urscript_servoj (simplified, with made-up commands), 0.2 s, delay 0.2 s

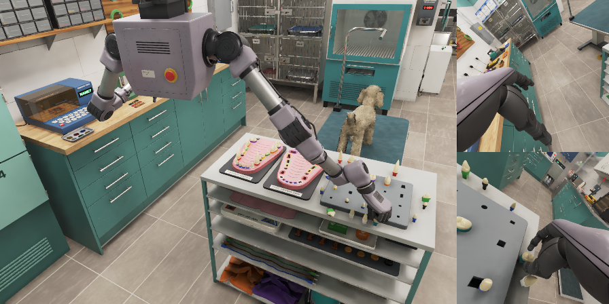R joints -20 43 42 13 -38 107, 81 -781 34, 0 0 -100, -32 -95 0, 12, tips 15 27 124, 22 66 125, 5 43 74, -11 40 66, -27 38 59. L joints -6 35 124 25 -76 19, 445 380 298, 0 0 -100, -100 0 0, 96, tips 15 12 123, 26 -105 124, 5 -106 125, -16 -106 122, -40 -102 103. Torso joints 702. Base. Camera -958 -610 922, 79 33 -52, 36 -93 -5
right: servoj([-0.3425, 0.7489, 0.7402, 0.2291, -0.6640, 1.8686])
right: rq_move(222)
right: set_thumb([0.015, 0.027, 0.124])
right: set_index([0.022, 0.066, 0.125])
right: set_middle([0.005, 0.043, 0.074])
right: set_ring([-0.011, 0.040, 0.066])
right: set_little([-0.027, 0.038, 0.059])
left: servoj([-0.1122, 0.6102, 2.1616, 0.4420, -1.3290, 0.3347])
left: rq_move(0)
left: set_thumb([0.015, 0.012, 0.123])
left: set_index([0.026, -0.105, 0.124])
left: set_middle([0.005, -0.106, 0.125])
left: set_ring([-0.016, -0.106, 0.122])
left: set_little([-0.040, -0.102, 0.103])
set_torso([0.702])
set_base([0.000, 0.000, 0.0000])

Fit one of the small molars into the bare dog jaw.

right: servoj([-0.3131, 0.7337, 0.6958, 0.2038, -0.6437, 1.8670])
right: rq_move(255)
right: set_thumb([0.015, 0.034, 0.124])
right: set_index([0.022, 0.059, 0.126])
right: set_middle([0.005, 0.044, 0.074])
right: set_little([-0.027, 0.038, 0.060])
left: servoj([-0.1125, 0.6112, 2.1615, 0.4435, -1.3284, 0.3354])
